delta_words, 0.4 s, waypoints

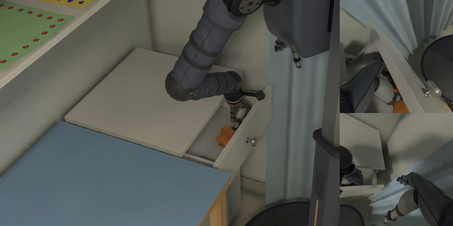R 293 1032 1566, 0 100 0, -41 0 91, 96, tips 15 -12 123, 21 106 124, 4 106 125, -13 107 122, -28 104 102. L 128 1292 1521, -18 94 -30, -47 -35 -81, 56, tips 15 -11 125, 21 -81 126, 4 -84 126, -14 -83 123, -29 -82 111. Base. Camera 1962, -6 62 78, 100 9 0

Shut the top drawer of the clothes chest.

L left 2 up 39 near 6 tipaway 13 tipright 7 open 8t500505500i499495500m500497499r501496499l501493498 B500500500
